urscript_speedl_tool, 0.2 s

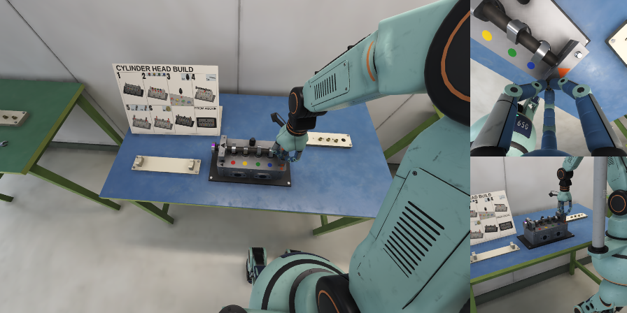R 175 578 328, 1 100 -1, 100 0 6, 7, tips 0 -11 146, 11 4 147, -9 7 146. Base. Camera 736, 0 87 49, 100 0 0

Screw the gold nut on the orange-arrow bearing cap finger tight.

speedl(in_tool([-0.002, -0.002, 0.001, 0.03, 0.01, 1.36]), a=5)
rq_move(235)
set_thumb([0.000, -0.015, 0.012])
set_index([0.011, 0.014, 0.018])
set_middle([-0.016, 0.003, 0.017])
set_base([0.000, 0.000, 0.00])
